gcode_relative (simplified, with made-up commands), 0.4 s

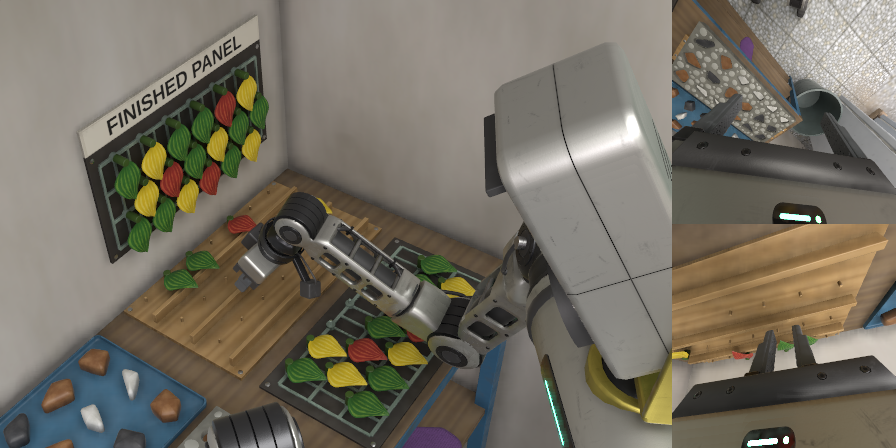R 444 -489 66, 42 -30 -86, 61 79 2, 24. L 385 123 299, 0 0 -100, 0 100 0, 110. Base. Camera 337 470 1042, -3 -74 -67, -100 4 -1

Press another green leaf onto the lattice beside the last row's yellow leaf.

T1 G91 G1 X56.3 Y-59.9 Z-1.2 A-3.8 B-4.0 C0.5 S23.9
